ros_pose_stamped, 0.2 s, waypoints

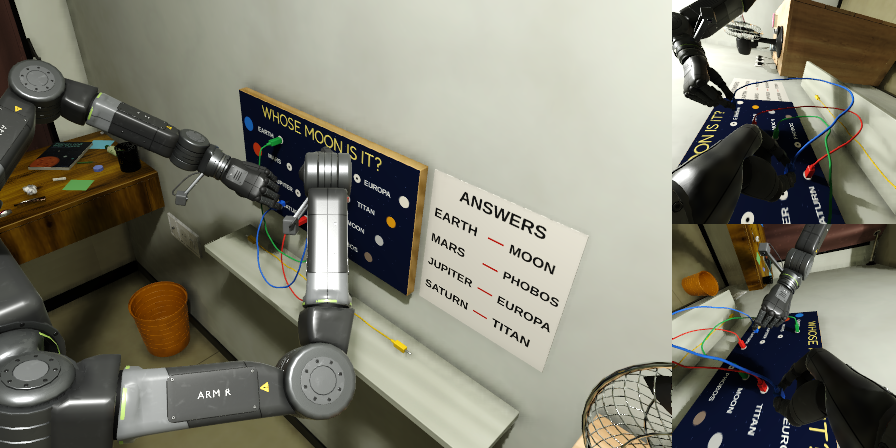R 617 -82 1171, 71 7 -71, 3 99 13, 1, tips 14 36 124, 17 58 125, 7 45 63, -10 43 56, -22 42 51. L 610 114 1056, 70 -10 -70, 0 99 -14, 1, tips 17 -36 124, 18 -58 125, 7 -45 62, -10 -43 56, -22 -42 51. Base. Camera 17 -720 1695, 57 60 -57, 73 -68 0
right_pose: {position: {x: 0.6174, y: -0.0822, z: 1.1710}, orientation: {x: 0.040, y: 0.923, z: 0.056, w: 0.380}}
right_gripper: {position: 0.0006}
right_thumb: {thumb_x: 0.0142, thumb_y: 0.0359, thumb_z: 0.1239}
right_index: {index_x: 0.0167, index_y: 0.0582, index_z: 0.1252}
right_middle: {middle_x: 0.0069, middle_y: 0.0449, middle_z: 0.0631}
right_ring: {ring_x: -0.0099, ring_y: 0.0432, ring_z: 0.0561}
right_little: {little_x: -0.0220, little_y: 0.0417, little_z: 0.0510}
left_pose: {position: {x: 0.6102, y: 0.1138, z: 1.0557}, orientation: {x: -0.027, y: 0.922, z: -0.063, w: 0.380}}
left_gripper: {position: 0.0009}
left_thumb: {thumb_x: 0.0165, thumb_y: -0.0357, thumb_z: 0.1241}
left_index: {index_x: 0.0176, index_y: -0.0581, index_z: 0.1254}
left_middle: {middle_x: 0.0066, middle_y: -0.0451, middle_z: 0.0624}
left_ring: {ring_x: -0.0098, ring_y: -0.0430, ring_z: 0.0561}
left_little: {little_x: -0.0218, little_y: -0.0418, little_z: 0.0507}
base: {forward: 0.0000, left: 0.0000, turn_left: 0.000}

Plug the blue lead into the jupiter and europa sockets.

right_pose: {position: {x: 0.6337, y: -0.0745, z: 1.1767}, orientation: {x: 0.025, y: 0.922, z: 0.065, w: 0.381}}
right_gripper: {position: 0.0000}
right_thumb: {thumb_x: 0.0163, thumb_y: 0.0516, thumb_z: 0.1180}
right_index: {index_x: 0.0188, index_y: 0.0423, index_z: 0.1192}
right_middle: {middle_x: 0.0069, middle_y: 0.0449, middle_z: 0.0630}
right_ring: {ring_x: -0.0102, ring_y: 0.0426, ring_z: 0.0559}
right_little: {little_x: -0.0212, little_y: 0.0416, little_z: 0.0518}
left_pose: {position: {x: 0.6335, y: 0.1198, z: 1.0562}, orientation: {x: -0.028, y: 0.922, z: -0.063, w: 0.381}}
left_gripper: {position: 0.0000}
left_thumb: {thumb_x: 0.0191, thumb_y: -0.0517, thumb_z: 0.1187}
left_index: {index_x: 0.0187, index_y: -0.0417, index_z: 0.1188}
left_middle: {middle_x: 0.0066, middle_y: -0.0449, middle_z: 0.0621}
left_ring: {ring_x: -0.0101, ring_y: -0.0424, ring_z: 0.0559}
left_little: {little_x: -0.0214, little_y: -0.0418, little_z: 0.0506}
base: {forward: 0.0002, left: 0.0000, turn_left: 0.000}
